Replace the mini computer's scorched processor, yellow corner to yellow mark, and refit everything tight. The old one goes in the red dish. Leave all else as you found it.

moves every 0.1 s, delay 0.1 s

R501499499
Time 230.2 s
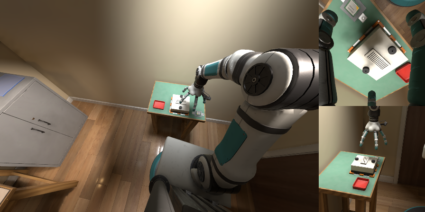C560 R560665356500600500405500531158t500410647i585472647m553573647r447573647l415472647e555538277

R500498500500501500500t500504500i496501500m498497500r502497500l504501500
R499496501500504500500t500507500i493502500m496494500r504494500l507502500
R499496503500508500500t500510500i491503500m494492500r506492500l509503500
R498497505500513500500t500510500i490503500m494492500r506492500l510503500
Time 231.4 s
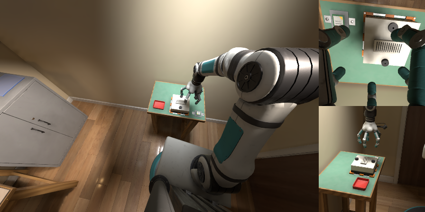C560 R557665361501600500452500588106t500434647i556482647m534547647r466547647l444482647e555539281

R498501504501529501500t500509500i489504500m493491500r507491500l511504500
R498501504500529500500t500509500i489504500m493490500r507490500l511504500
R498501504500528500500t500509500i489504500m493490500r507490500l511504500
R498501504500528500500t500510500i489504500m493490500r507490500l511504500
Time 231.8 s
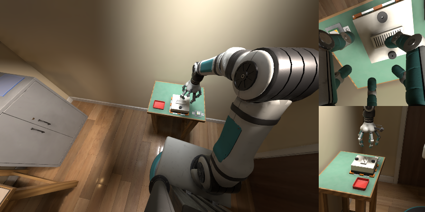C560 R556666364500600500493500600081t500445647i543486647m526536647r474536647l457486647e554541283

R498501504500529500500t500510500i488504500m493490500r507490500l512504500
R498501504500529500500t500511500i488504500m493490500r507490500l512504500
R498501504500529500500t500511499i488504499m493490499r507490499l512504499
R498501504501528500500t500512499i494502499m496495499r504495499l506502499
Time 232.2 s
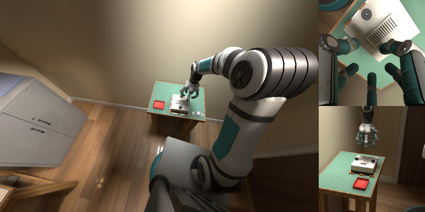C560 R555667366500600500535500594054t500457647i530490647m518525647r482525647l470490647e554542285

R498501504501528500500t500511500i494502500m497496500r503496500l506502500
R498501504500529500500t500511500i497501500l503501500
R498501504500529501500t500501500i498501499m499498499r501498499l502501499
R498501504500529500500t500506497i489503495m493491495r507491495l511503495
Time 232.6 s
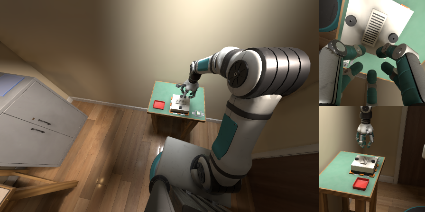C560 R554668368500600500571500571037t500471647i524493647m515520647r485520647l476493647e554543287

R499501504500529500500t500502500i499500500m500499500r500499500l501500500
R498501504500528500500t500504501i501499501m501501501r499501501l499499501
R498501504501528500500
R498501504501529500500t500502499i498501499m498498499r502498499l502501499
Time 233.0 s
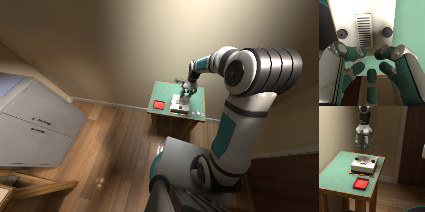C560 R553669370500600499593500536032t500474647i521493646m513518646r487518646l479493646e553544289

R499501504500529500500t500502500i501500501m501501501r499501501l499500501
R499501504500529500500m501501500r499501500
R498501504500529500500
R498501504501528500500
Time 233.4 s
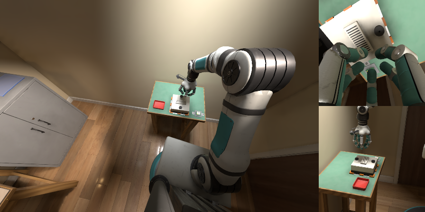C560 R552670372500600500600500493031t500476647i522493647m514519646r486519646l478493647e553545291

R498501504501528500500l499500500
R498502504500529500500i501500500
R498502504500529500500
R498502504500529500500
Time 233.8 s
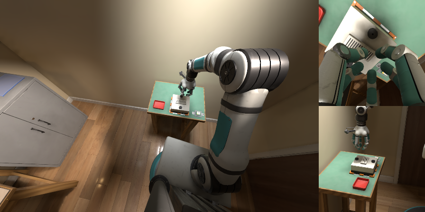C560 R551670375500600500591500458032t500476647i522493647m514519646r486519646l478493647e552547293

R498501504500529500500
R498501503500529500500
R498502503501528500500
R498503504501526500500
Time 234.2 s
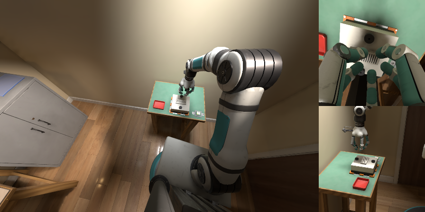C560 R549672377500600500561500420032t500476647i523493647m514519646r486519646l477493647e552548294

R498503504500523500500
R498503504500519501500
R499504503500514501500
R500504502500508500500
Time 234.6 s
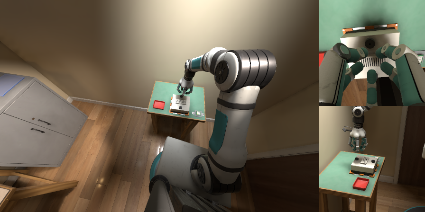C560 R548674379499600500533500405032t500476647i523493647m514519646r486519646l477493647e552550296

R500503501500504500500
hold
hold
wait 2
R501499498
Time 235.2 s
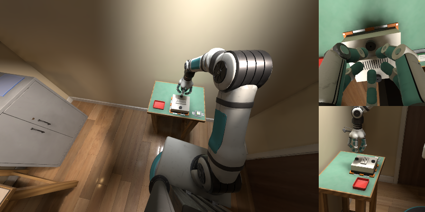C560 R548675380499600500527500404032t500476647i523493647m514519646r486519646l477493647e552551298

R501498497
hold
hold
hold
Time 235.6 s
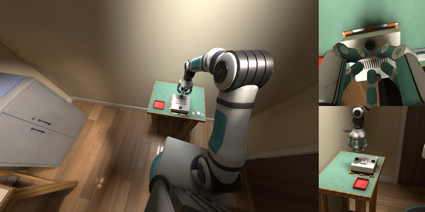C560 R548675379499600500527500404032t500476647i523493647m514519646r486519646l477493647e552551298

R501504500
R501510502501500499500
R500517503
R499520503
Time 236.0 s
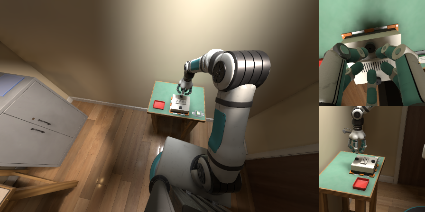C560 R548678380500600500527500404032t500476647i523493647m514519646r486519646l477493647e551552299

R500518502
R501513500
R501506498
hold
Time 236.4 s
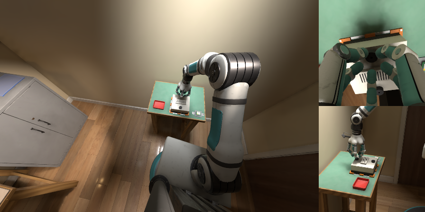C560 R548685381500600500527500404032t500476647i523493647m514519646r486519646l477493647e551556303

hold
hold
hold
R500501499
R500503499
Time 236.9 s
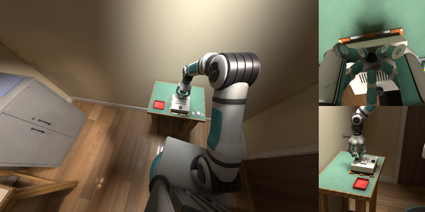C560 R548685381500600500527500404032t500476647i523493647m514519646r486519646l477493647e551556303

R500504499
R500504499
R501504499
R501504499
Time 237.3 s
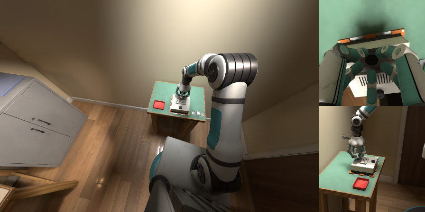C560 R548687381500600500527500404032t500476647i523493647m514519646r486519646l477493647e551557304

R501504499
R500504499
R500504499
R500503499
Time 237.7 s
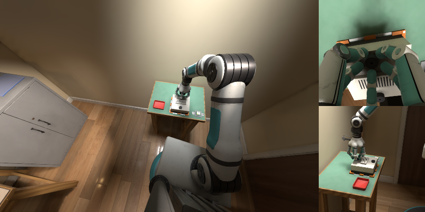C560 R548690381500600500527500404032t500476647i523493647m514519646r486519646l477493647e551558305

R501503499
R501503499
R501502499
hold
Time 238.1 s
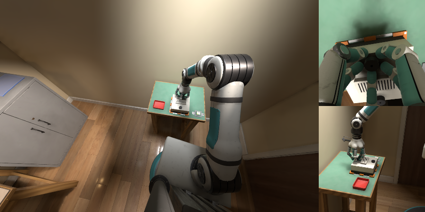C560 R548691381500600500527500404032t500476647i523493647m514519646r486519646l477493647e551559306

hold
R501498498l500499500
R501496498t500502500i498500500m499499501r501499501l502500500
Rt500505500i495501500m497497500r503497500l505501500
Rt500505500m497496500r503496500
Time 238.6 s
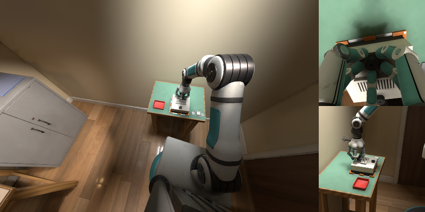C560 R548691381500600500527500404031t500477647i522493647m514519647r486519647l478493647e551559306

R500499499t500505500i494502500m497496500r503496500l505502500
Rt500505500i494502500m497496500r503496500l501500500
Rt500503500m497496500r500499500
Rt500503498i495501497m497496497r503495497l506502497
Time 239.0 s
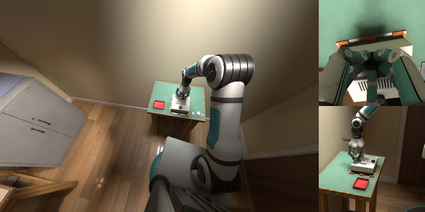C560 R548691381500600500527500404022t500482648i517495648m511515648r488516648l481494647e551559306

R501499499500498500500t500508495i490503493m494491493r507490493l513504493
R500499499500488500500t500510493i487504491m492489491r509487491l516505491
R500499499500476500500t500509495i488504493m493491494r508489493l514505493
R501498499500463500500i489504494
R501498499500452500500t500509495i487504492m492490493r509488492l515505492
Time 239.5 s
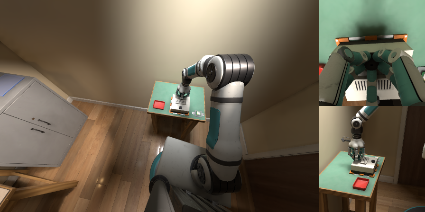C560 R548691381500600500539500408020t500483646i516495646m511514646r489515646l482494646e551559306

R501498499500447500500t500511494i486505491m491488492r510487491l516505491
R501498499500447500500i484505490m490487491r511486490l518506489
R501498499500447500500t500512494
R501498499500446500500i485505491l518506490
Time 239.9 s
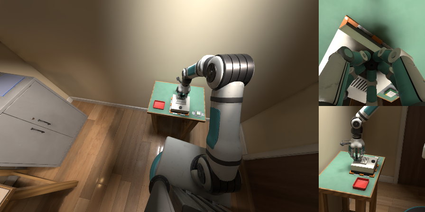C560 R548691381500600500593500463020t500483646i515495646m510514646r489515646l482494647e551559306

R501498499500446500500
R501498499500446500500
R501498499500447500500
R501498499500447500500
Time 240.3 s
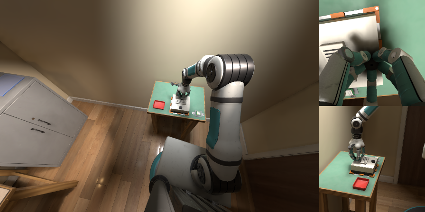C560 R548691381500600500592500540019t500483646i515495646m510514646r489515646l482494646e551559306

R501498499500446500500
R502498499500446500500
R502498500500446500500m489489492l518505490
R501498500500447500500
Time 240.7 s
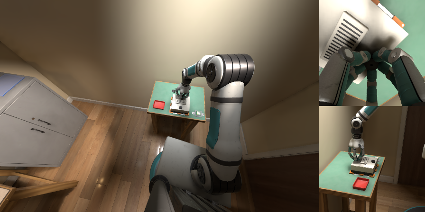C560 R548691381500600500546500589019t500483646i515495646m511514646r489515646l483494646e551559306

R501498500501447500500
R501498500501446500500
R501498500500446500500
R501498500500446500500
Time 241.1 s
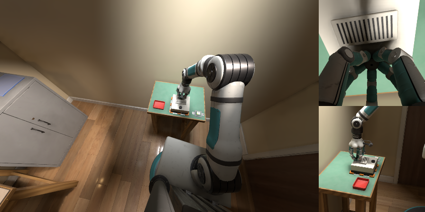C560 R548691381500600500469500595019t500483646i516495646m511514646r489515646l483494646e551559306

R501498500500446500500
R501498500501447500500
R501498501501447500500
R500498501500446500500
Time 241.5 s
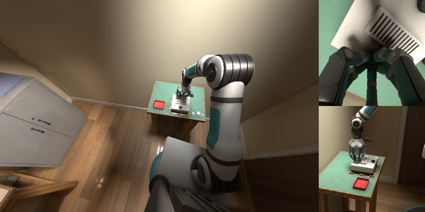C560 R548691381500600500411500545020t500483646i516495646m511514646r489515646l483494646e551559306

R500498500500446500500
R500499500500446500500
R500499500501447500500t500510494i486504492m490490492r509488492l515504491
R500498500501447500500t500504498i494502497m496496497r504495497l506502497
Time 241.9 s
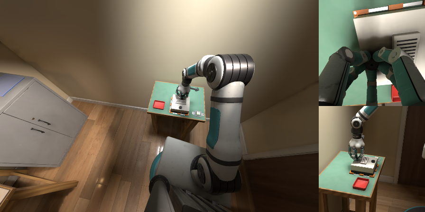C560 R548691381500600500409500459020t500483646i516495646m511514646r489515646l483494646e551559306

R500498500500447500500t500499500i501500500m500500501r499500500l500500501
R500499500500453500500m500501500l499500500
R500499499500464500500t500499500r500500499
R500499499500478500500t500499500i500499499m500500499r500500499l499500499
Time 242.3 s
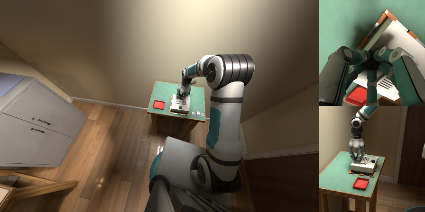C560 R548691381500600500461500408023t500482647i518495647m512516647r488516647l482494647e551559306

Rt500498499i501499499m501501499r499502499l498499499
Rt500496500i504498500m503503500r498504500l496499500
Ri504498500m503503499r498503500
Rm502502500r499501500
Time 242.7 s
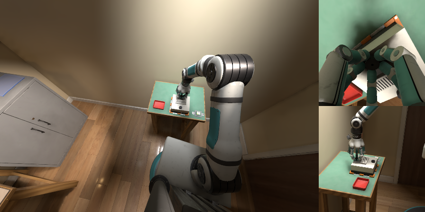C560 R548691381500600500479500402027t500479646i519494646m513517646r487518646l480494646e551559306

R501499498500508500500m500501500
R501499498500520500500t500499500r500500501
R501499498501534500500
R501498498501545500500
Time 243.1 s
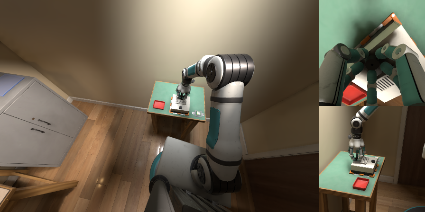C560 R548691381500600500466500406031t500477647i523493646m514519646r486519646l478493647e551559306

R501498498500551500500
R501499499500553500500
R501500499500554500500
R500499499500554501500
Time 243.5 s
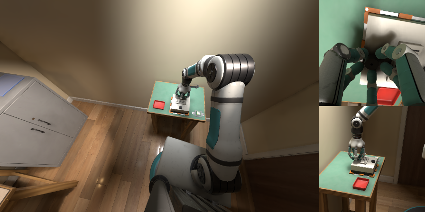C560 R548690381501600500418501442032t500476647i523493646m514519646r486519647l478493647e551559306

R500499499501554501500
R501499499501554500500
R501499499500553500500
R500499499500553500500
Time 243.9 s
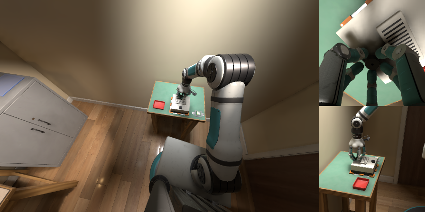C560 R548691381500600501402500518032t500476647i523493646m514519646r486519647l478493647e551558305

R500499499500554500500
R500499498500554500500
R501498498500553501500
R501498499501553501500
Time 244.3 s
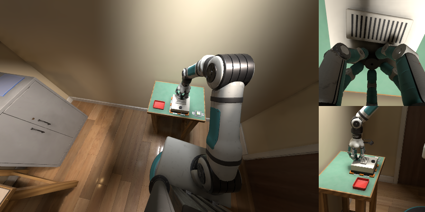C560 R548691381501600500443500582032t500476647i523493646m514519646r486519647l478493647e551559306

R501499499501554500500
R500499499500554500500
R500499499500553500500
R501499499500553500500
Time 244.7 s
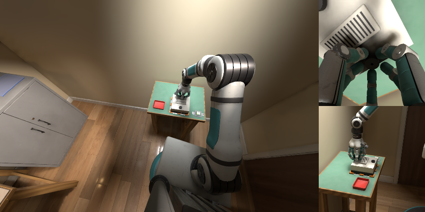C560 R548690381501600501518499598032t500476647i523493646m514519646r486519647l478493647e551559306

R501499499500554500500
R501499499501554501500
R501499499501554500500
R501499498500553500500
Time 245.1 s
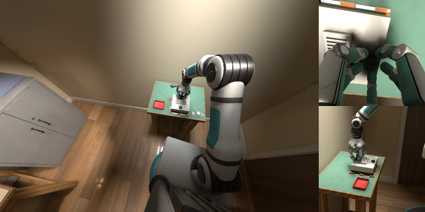C560 R548691381500600500588500548032t500476647i523493646m514519646r486519647l478493647e551559306

R500499499500553500500
R500499499501554500500
R500499499501554500500
R501498499501553500500
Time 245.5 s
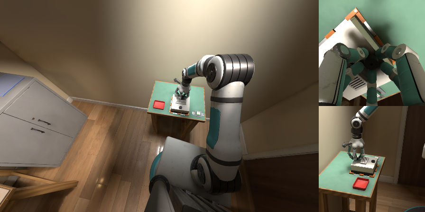C560 R548691381501600500596499471032t500476647i523493646m514519646r486519647l478493647e551559306

R501498499500553501500
R501499498500549501500t500503500i498500500m499498500r502497500l503501500
R500499499500539500500t500505500i494502500m497495500r503496500l505501500
R500499499500526500500t500505500i496501501m495493501r503495500
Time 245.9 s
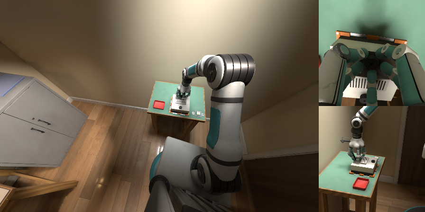C560 R548690381500600500550500413031t500477647i522493646m514519646r486519647l478493647e551559306

R500499499500512500500t500505500i496501500m498497500r503495500l505502500
R501499499500498500500t500503500i495502500m499498500r503495500l505502500
R501499499500484500500t500503499i496501498m497497498r503496498l504501498
R501500499500471500500t500506496i492502495m494492495r506493494l508503494
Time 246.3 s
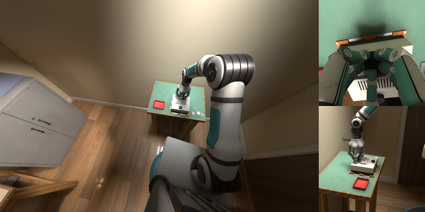C560 R548690381500600500530500405022t500481647i518494647m511515647r489515648l482494648e551559306

R501500499501458500500t500509495i489503493m492489493r508490492l512504492
R501499499501450500500t500506496i492502496m494492495r506492494l509503495
R501498499500447500500t500507496i492502496m494492495r507492494l510503495
R501498499500446500500t500508496i490503495m493491494r508491494l511504494
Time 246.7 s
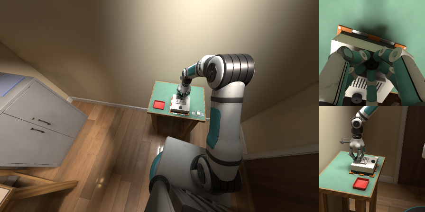C560 R548691381500600500577500436020t500482646i517495646m510514646r489514647l483494646e551559306

R501499499500446500500l511505494
R501498499500446500500r508491494
R501498499500446500500i490502495
R501499499500447500500
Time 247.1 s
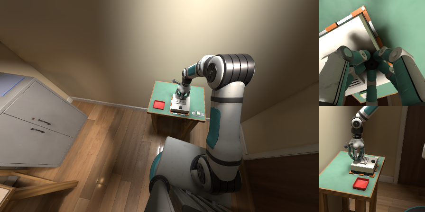C560 R548691381500600500600500509020t500482646i517495646m510514646r489514646l483494646e551559306

R501498499500447500500
R501498499500446500500
R501499499500446500500
R501499499500446500500
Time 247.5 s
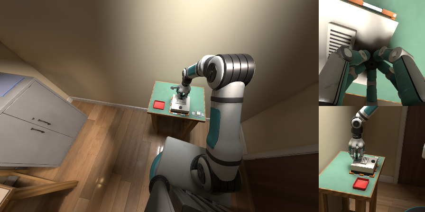C560 R548691381500600500564500577020t500482646i517494646m510514646r489514646l483494646e551559306

R501498499500446499500
R501499499500447499500
R501499499500447500500
R501498499500446500500
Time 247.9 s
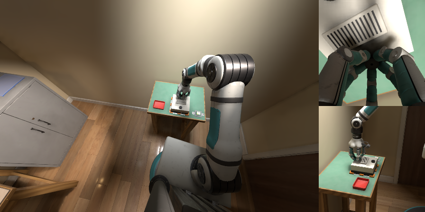C560 R548691381501600500490500600020t500482646i517494646m511514646r489514646l483494646e551559306

R501499499500446500500
R501499499500446500500
R501499499500447500500
R501499499500447500500
